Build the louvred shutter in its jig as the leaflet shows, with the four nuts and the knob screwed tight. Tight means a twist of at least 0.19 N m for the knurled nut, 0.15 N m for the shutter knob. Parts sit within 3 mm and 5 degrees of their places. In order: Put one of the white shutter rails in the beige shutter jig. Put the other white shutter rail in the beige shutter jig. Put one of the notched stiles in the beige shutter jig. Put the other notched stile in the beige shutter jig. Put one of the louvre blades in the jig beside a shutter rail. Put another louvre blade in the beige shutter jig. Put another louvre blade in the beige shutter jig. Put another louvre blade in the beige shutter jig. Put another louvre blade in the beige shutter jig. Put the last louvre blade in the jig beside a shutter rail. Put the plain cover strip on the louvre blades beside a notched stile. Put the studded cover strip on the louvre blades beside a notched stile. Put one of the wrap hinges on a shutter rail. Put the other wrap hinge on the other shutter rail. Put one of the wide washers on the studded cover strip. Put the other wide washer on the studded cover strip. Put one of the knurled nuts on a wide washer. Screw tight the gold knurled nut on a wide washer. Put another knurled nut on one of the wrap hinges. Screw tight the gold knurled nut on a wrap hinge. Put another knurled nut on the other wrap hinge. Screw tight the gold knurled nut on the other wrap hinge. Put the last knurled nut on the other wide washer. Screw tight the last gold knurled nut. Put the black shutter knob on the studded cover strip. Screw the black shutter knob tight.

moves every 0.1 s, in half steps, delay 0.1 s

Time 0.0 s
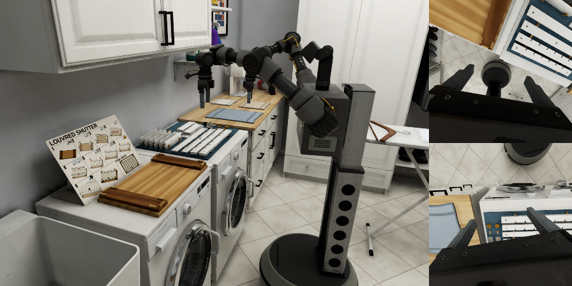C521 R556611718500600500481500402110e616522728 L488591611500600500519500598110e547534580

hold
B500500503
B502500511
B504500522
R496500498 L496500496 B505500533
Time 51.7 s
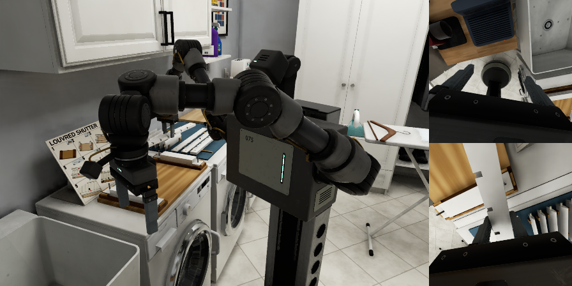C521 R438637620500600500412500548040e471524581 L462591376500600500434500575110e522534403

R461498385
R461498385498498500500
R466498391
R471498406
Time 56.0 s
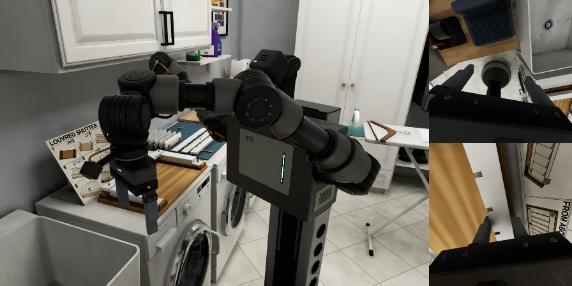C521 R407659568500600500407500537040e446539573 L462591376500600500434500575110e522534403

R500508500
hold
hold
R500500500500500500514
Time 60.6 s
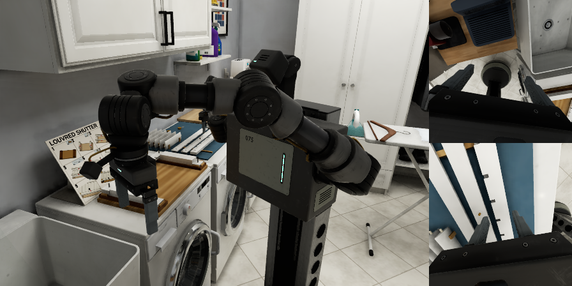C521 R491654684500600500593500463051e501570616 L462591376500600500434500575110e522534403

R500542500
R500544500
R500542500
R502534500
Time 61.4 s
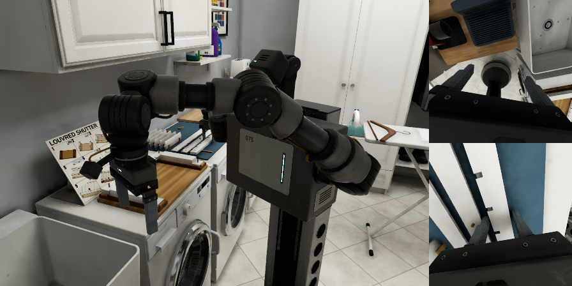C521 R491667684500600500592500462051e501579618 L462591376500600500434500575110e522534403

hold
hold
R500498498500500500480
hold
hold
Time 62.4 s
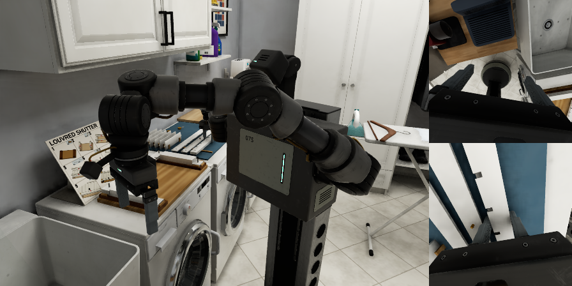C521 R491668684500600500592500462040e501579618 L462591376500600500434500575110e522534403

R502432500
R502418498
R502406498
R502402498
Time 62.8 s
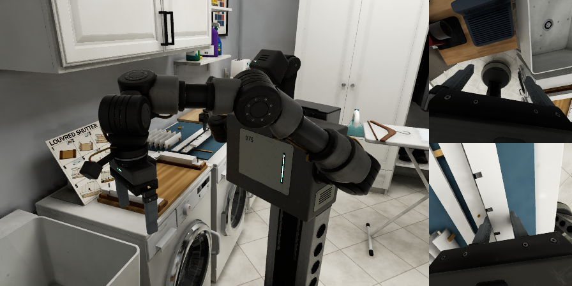C521 R491654684500600501592500462040e501571617 L462591376500600500434500575110e522534403

R502412500
R500428500
R500458500
R500484500
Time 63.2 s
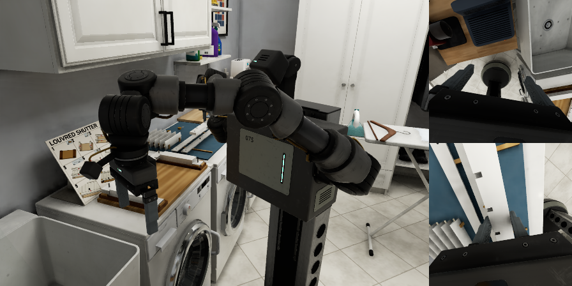C521 R491637684500600501592500462040e500560614 L462591376500600500434500575110e522534403

hold
hold
hold
B500500501
B500500508
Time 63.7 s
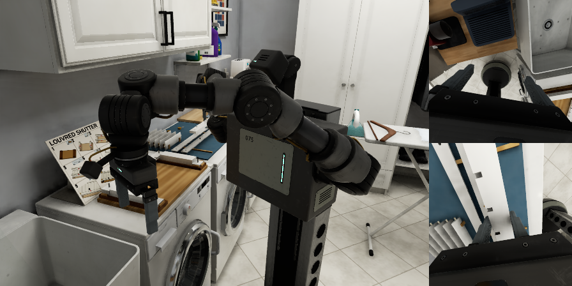C521 R491637684500600500592500462040e500559613 L462591376500600500434500575110e522534403

B500500522
R498498498 L502500496 B500500540
R496496496500498500500 B500500554
R497496494 B500500565
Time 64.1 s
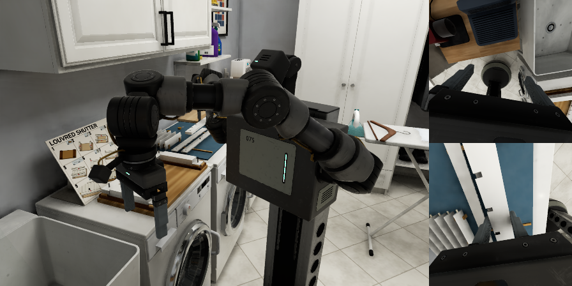C521 R480637679500600500594500467040e493559610 L469591370500600500430500571110e527534400

L502502496 B500500570
R500498498 B500500573
B500500571
B500500565
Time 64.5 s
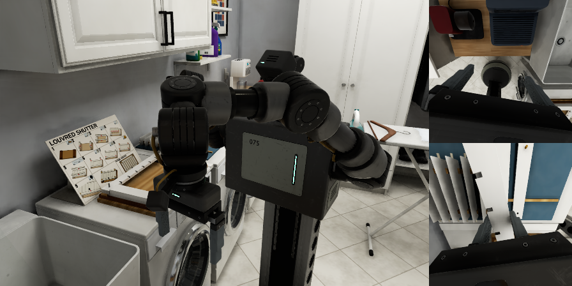C521 R443637658500600500599500487040e470559593 L494591353500600500417500556110e545534394

B500500555
R502498502 B499500541
L500498502 B499500525
R504500504 B499500510
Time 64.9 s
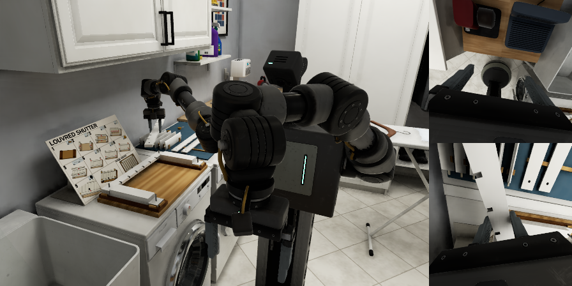C521 R417636635500600500600500503040e454559576 L517591343500600500409500542110e561534392

R503502506 L498498504 B494500501
B485500499
B475500500
R506500505 B466500502
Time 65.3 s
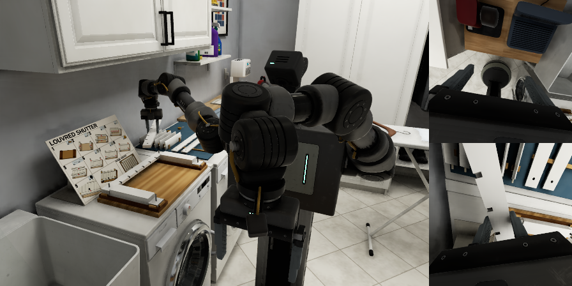C521 R416636636500600501600500505040e454560577 L519591344500600500408500540110e563534395

B457500502
B449500502
B443500501
B437500501
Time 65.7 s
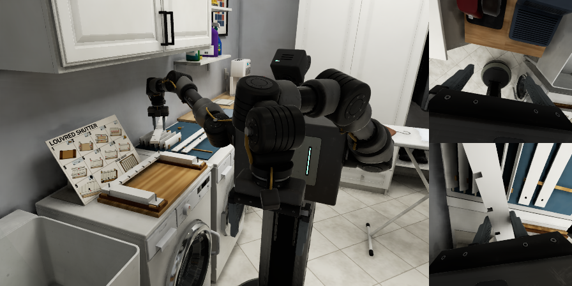C521 R423636652500600500600500505040e461559592 L526591360500600500408500540110e570534410

B433500501
B430500501
B427500500
B427500500
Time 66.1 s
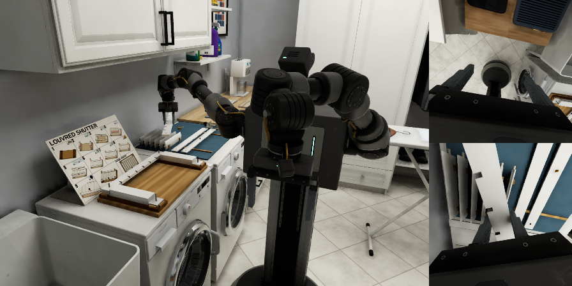C521 R434636677500600500600500505040e471559617 L538591385500600500408500540110e581534435

B428500500
B430500500
B434500500
B439500500
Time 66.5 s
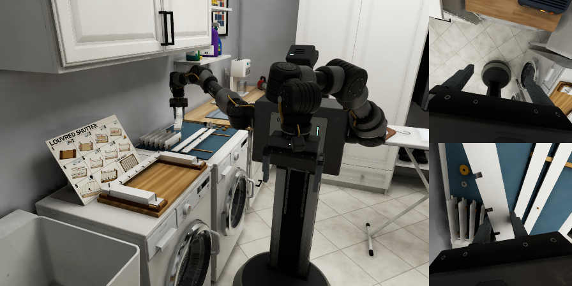C521 R445637704500600500600500505040e483559644 L550591413500600500408500540110e593534463

B444500500
B451500500
B459500500
B468500500
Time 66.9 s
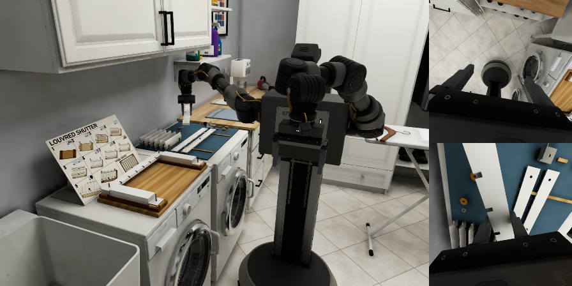C521 R455637726500600500600500505040e493559666 L559591435500600500408500540110e602534484

B477500500
B487500500
hold
hold
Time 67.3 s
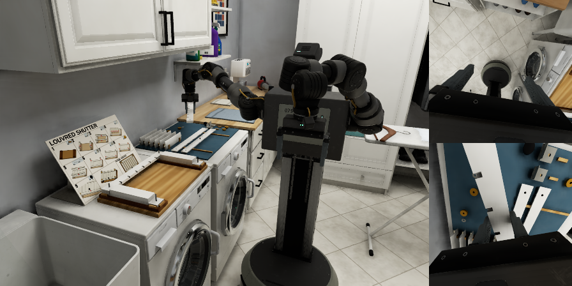C521 R459637735499600500600501505040e497559675 L564590445500600500408500540110e607534494

hold
hold
hold
hold
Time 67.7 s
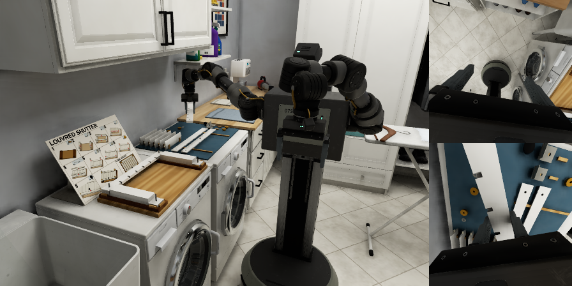C521 R459636735500600500600500505040e497559675 L563591444500600500408500540110e607534494

hold
hold
hold
hold
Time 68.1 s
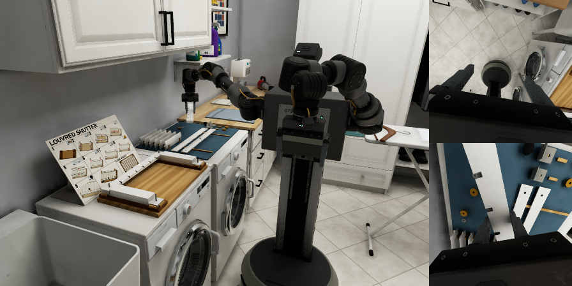C521 R459637735500600500600500505040e497559675 L563591444500600500408500540110e606534494

R492498481500502500500
R482498460
R473498438500504500500
R468498428500504500500
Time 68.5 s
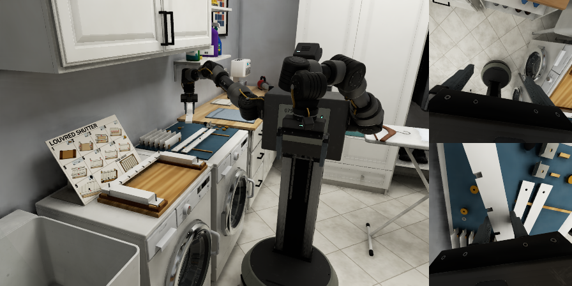C521 R457637732500600500600500504040e497557675 L563591444500600500408500540110e606534494

R462498413500506500500
R457498402498506500500
R454498390498506500500
R454498378498508500500
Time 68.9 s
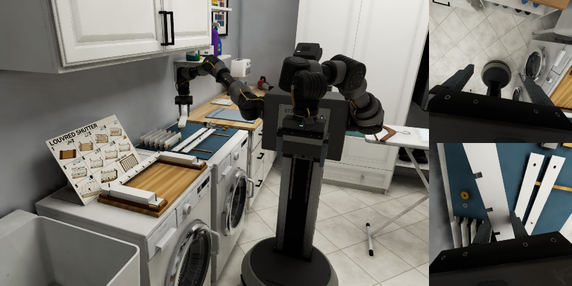C521 R449637715500600501600500500040e499550672 L563591444500600500408500540110e606534494

R460498373498508500500
R466498371498508502500
R475498370498508502500
R481498367498508500500
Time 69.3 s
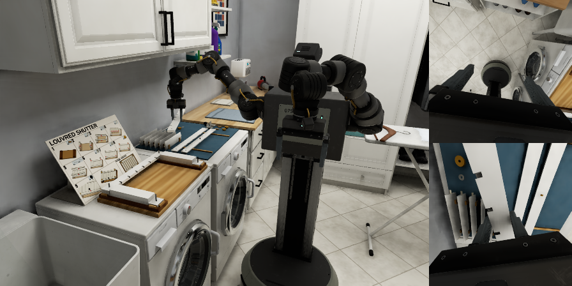C521 R441636690500600501600500495040e498545669 L563591444500600500408500540110e606534494

R487500366498508500500
R495500367498508500500
R501500365498508500500
R505498368498508500500
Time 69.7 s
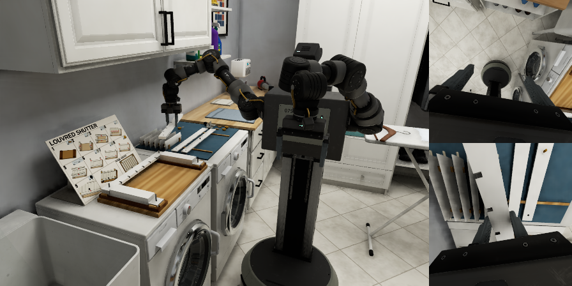C521 R437636662499600501599501488040e496543667 L563591444500600500408500540110e606534494

R507500368498506500500
R509500366498508500500
R511500366498508498500
R511500366498508498500
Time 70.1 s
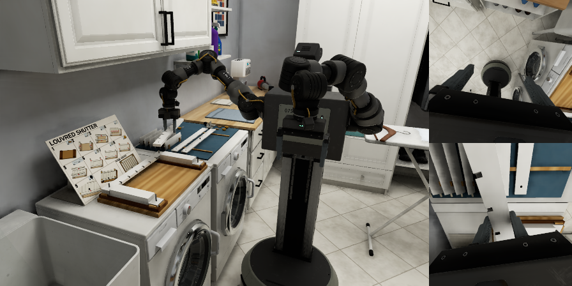C521 R439636635499600501599501483040e490544662 L563591444500600500408500540110e606534494

R513500367498508500500
R513500367498508500500
R513498367498508500500e442500427
R511500366498508500500e441498417
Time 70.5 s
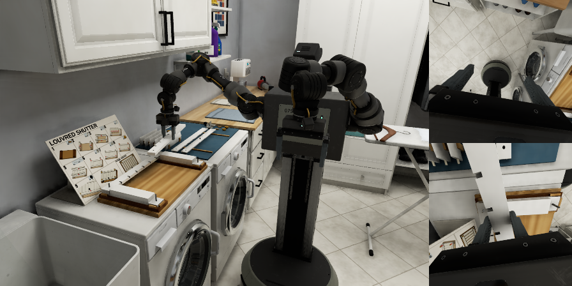C521 R441636608499600501597501477040e478547653 L563591444500600500408500540110e606534494

R511500366498508500500e440510413
R511500366498508500500e440520409
R511500368498508500500e451510400
R511498370498508500500e464492389
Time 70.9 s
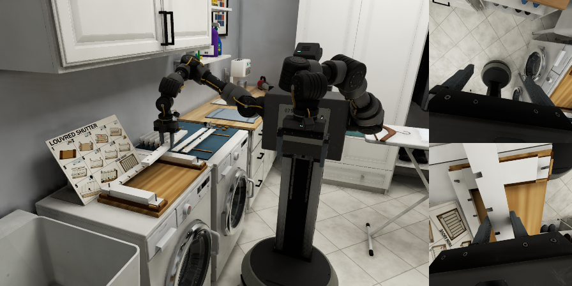C521 R443636581500600501596501471040e466548635 L563591444500600500408500540110e606534494

R510498376498506500500e479480389
R509496386498506500500e490474392
R509496400498506500500
R508496414
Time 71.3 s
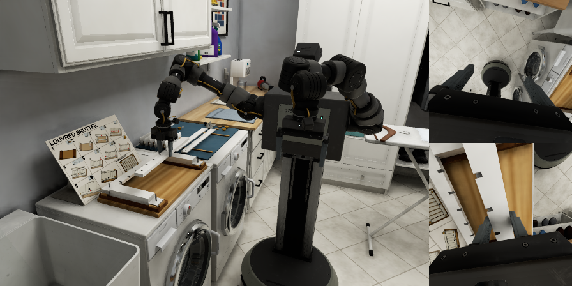C521 R445637556500600501594500466040e460545612 L563591444500600500408500540110e606534494

R506498430498502500500
R504498444498502500500
R502496462498502500500
R501496474
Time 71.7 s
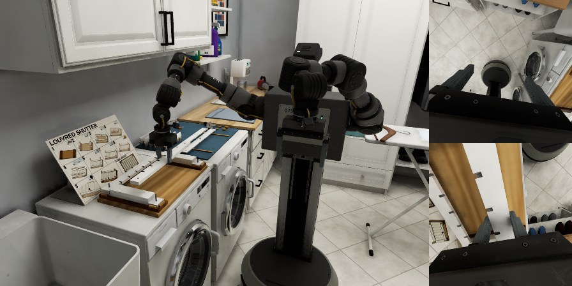C521 R446637541500600501593500463040e461542597 L563591444500600500408500540110e606534494

hold
hold
hold
hold
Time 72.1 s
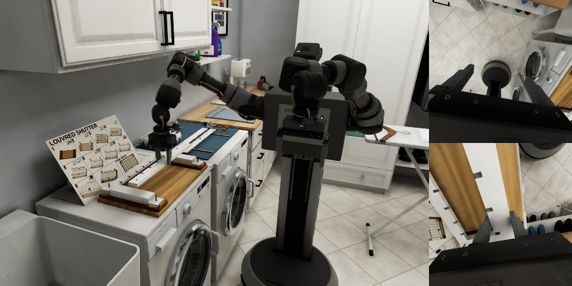C521 R446636538500600500593500463040e461542594 L563591444500600500408500540110e606534494

R515510508
R530522518
R543534527
R549540532500502500500
